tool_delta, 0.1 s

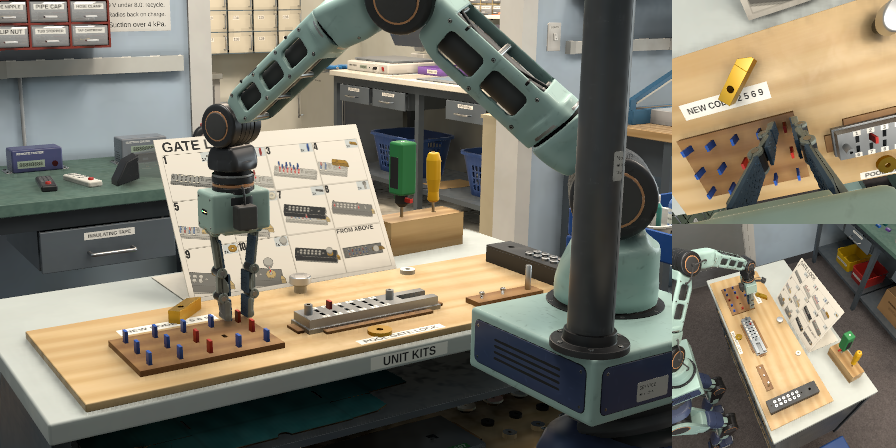R -155 467 1439, 0 100 -1, 86 0 51, 24. Base. Camera 1395, 0 23 97, 100 0 0

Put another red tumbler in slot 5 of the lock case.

R500500500500500500476 B500500500
